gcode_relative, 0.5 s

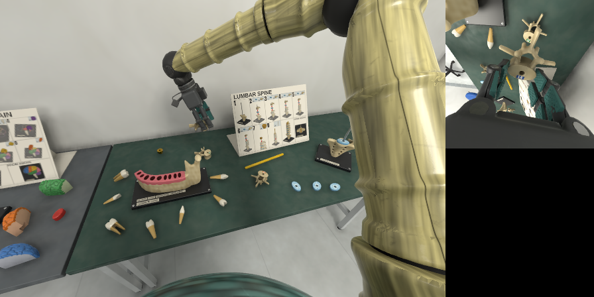R 744 -3 210, -4 -38 -92, 100 -9 0, 49. Base. Head -6 40. Camera 135 -8 573, 76 -8 -65, -10 -99 0

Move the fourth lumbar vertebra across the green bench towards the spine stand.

G91 G1 X-32.3 Y-103.1 Z-11.5 A0.1 B0.0 C-20.7 S38.9
